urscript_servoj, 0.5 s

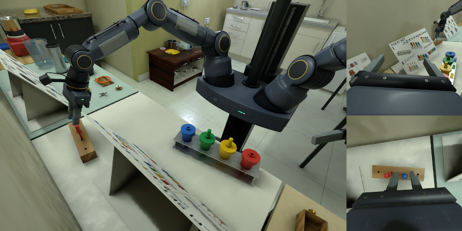R joints 15 61 7 45 -28 50 -1, 727 -349 906, 37 -2 -93, -4 -100 1, 32. L joints 51 16 -2 120 83 76 8, 435 340 1079, 82 -57 -7, -56 -75 -35, 110. Torso joints 532. Base. Camera 830 218 1329, -58 -50 -64, -68 73 5
servoj([0.2565, 1.0661, 0.1301, 0.7847, -0.4839, 0.8767, -0.0100]) # right
rq_move(180) # right
servoj([0.8830, 0.2777, -0.0314, 2.0872, 1.4539, 1.3231, 0.1444]) # left
rq_move(0) # left
set_torso([0.532])
set_base([0.000, 0.000, 0.0000])

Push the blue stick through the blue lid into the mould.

servoj([0.2631, 1.0755, 0.1348, 0.7796, -0.4787, 0.8735, -0.0154]) # right
rq_move(254) # right
